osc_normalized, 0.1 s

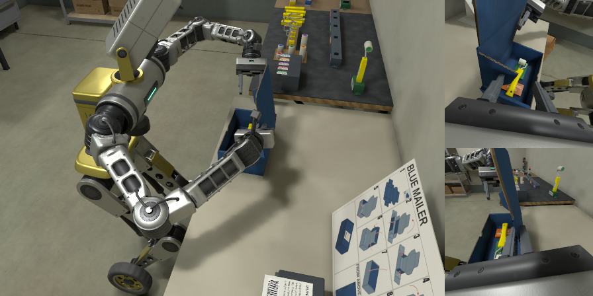R 473 -12 959, 9 95 -30, 98 -3 22, 7. L 407 199 955, 13 -81 -58, -99 -15 -1, 60. Base. Camera 544 -899 1658, -16 73 -66, 98 21 -1

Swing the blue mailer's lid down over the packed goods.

[-0.045, 0.002, -0.020, -0.001, -0.125, -0.005, 1.00, -0.044, 0.004, -0.034, 0.000, 0.000, 0.000, -0.09, 0.000, 0.000, 0.000]
